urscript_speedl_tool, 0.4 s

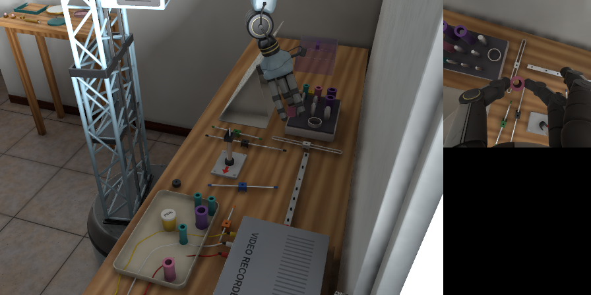R 232 739 1234, 43 90 -9, -12 -5 -99, 24, tips 0 -25 175, 30 94 176, 0 23 177, -30 95 176. Camera 937, 0 61 79, 100 0 0

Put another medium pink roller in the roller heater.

speedl(in_tool([0.114, -0.208, 0.018, 0.20, 0.01, -0.40]), a=5)
rq_move(238)
set_thumb([0.000, 0.000, 0.000])
set_index([0.000, 0.000, 0.000])
set_middle([0.000, 0.000, 0.000])
set_ring([0.000, 0.000, 0.000])
